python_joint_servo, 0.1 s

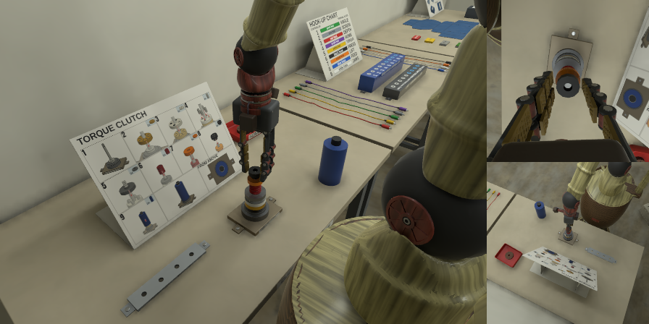R joints 20 -3 38 113 0 32 -123, 415 -135 165, 0 0 -100, 97 23 0, 42. Torso joints 258. Base. Camera 31 339 638, 53 -60 -60, -76 -65 -2
arm.servo_j([0.341, -0.054, 0.660, 1.976, 0.001, 0.556, -2.140])
arm.gripper.move(0.042)
torso.move(0.258)
base.move(0.000, 0.000, 0.000)

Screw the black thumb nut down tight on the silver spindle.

arm.servo_j([0.342, -0.054, 0.660, 1.975, 0.000, 0.557, -2.343])
arm.gripper.move(0.039)
